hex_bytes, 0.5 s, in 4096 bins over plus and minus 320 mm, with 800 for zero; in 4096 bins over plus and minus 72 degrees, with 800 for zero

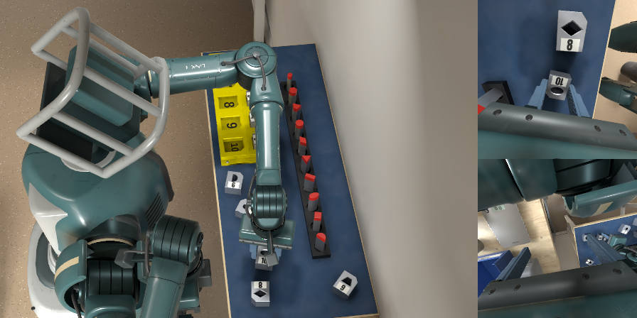R -95 1125 523, 0 100 0, -11 0 99, 110. L 48 1420 772, -1 100 0, -99 -1 16, 38. Base. Camera 1429, -1 81 59, 100 1 0

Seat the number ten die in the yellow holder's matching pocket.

8008008008008008000006A78316F37FE7FC915BD0800800800
